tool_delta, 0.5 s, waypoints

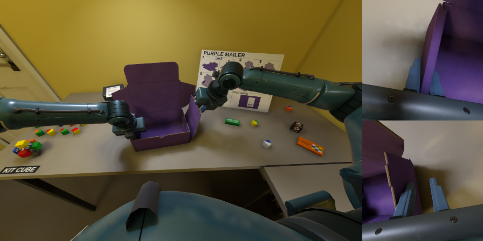R 79 330 420, -31 88 37, 95 25 21, 26. L -203 421 357, -8 91 40, 98 0 20, 9. Base. Head -13 43. Camera 444, 0 69 73, 100 0 0

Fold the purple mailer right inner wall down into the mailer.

R496433514475500489534 L497499508500502500491 B500500500
